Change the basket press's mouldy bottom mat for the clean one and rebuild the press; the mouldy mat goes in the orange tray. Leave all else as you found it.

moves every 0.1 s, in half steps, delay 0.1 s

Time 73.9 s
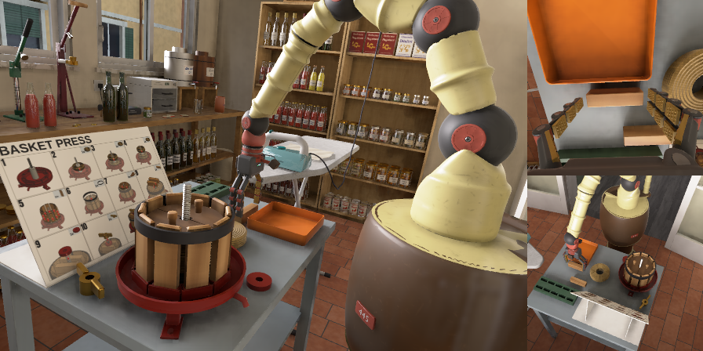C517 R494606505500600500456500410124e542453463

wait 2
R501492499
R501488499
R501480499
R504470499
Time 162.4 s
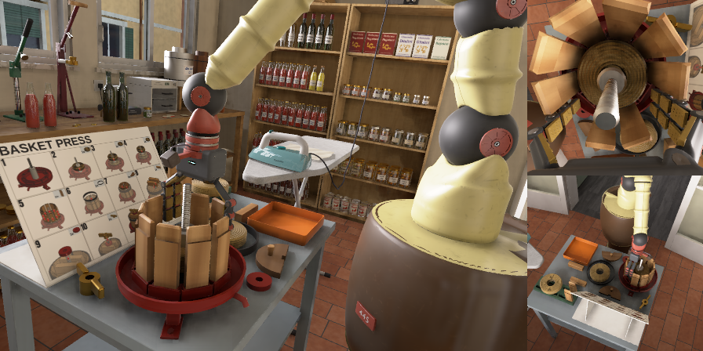C517 R471585412500600500414500551132e541438411

R503528500
R501514499
hold
hold
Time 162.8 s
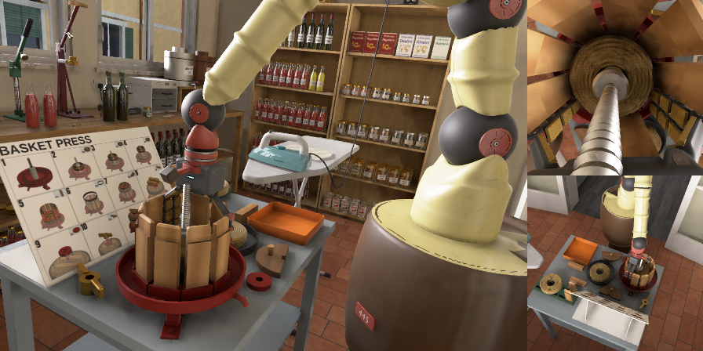C517 R471591412500600500414500551132e539440411

R503496500
hold
R501498501500500500460
R503498500500500500460
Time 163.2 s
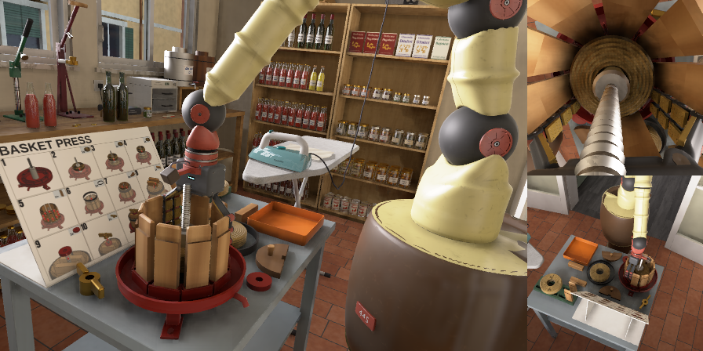C517 R471591412500600500414500551132e539440411

R501496499500500500460
hold
R503496500499500501460
R503498500499500501490
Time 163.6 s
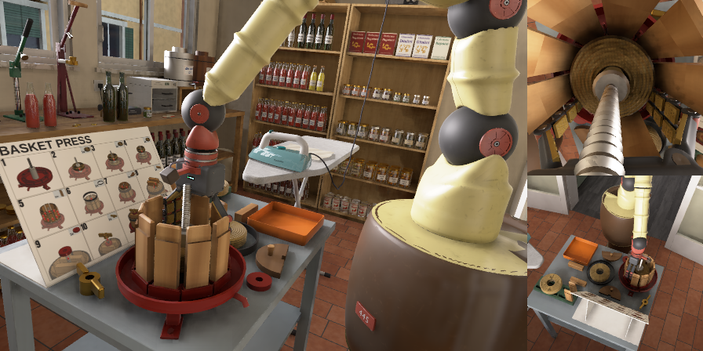C517 R471591412500600500414500551121e539440411

R503498500500500500490
R503498500500500500490
hold
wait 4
R503478500
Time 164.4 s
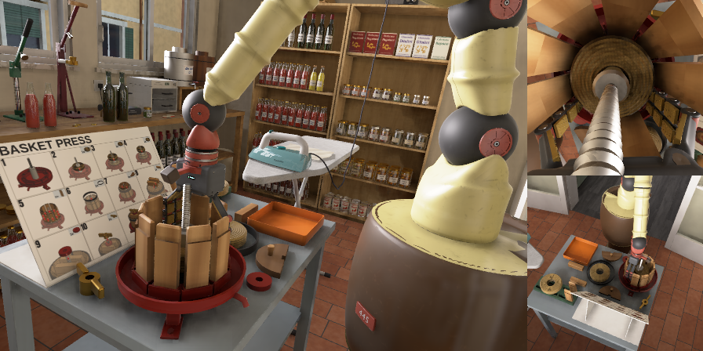C517 R471590412500600500414500551121e539440411

R503456500
R500426500
R503410500
R503402500
